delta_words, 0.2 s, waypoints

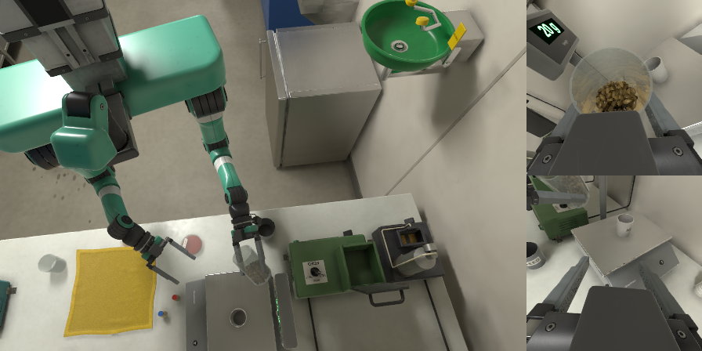R -267 1049 161, 75 49 -45, -51 0 -86, 80. L -35 1013 152, 24 27 -93, -83 56 -5, 71. Base. Camera 1273, 0 90 43, 100 0 0

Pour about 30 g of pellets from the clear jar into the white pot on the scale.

R right 0 tipaway 0 L left 9 up 12 near 63 tipaway 1 cw 7 tipright 8 close 5 B500500500
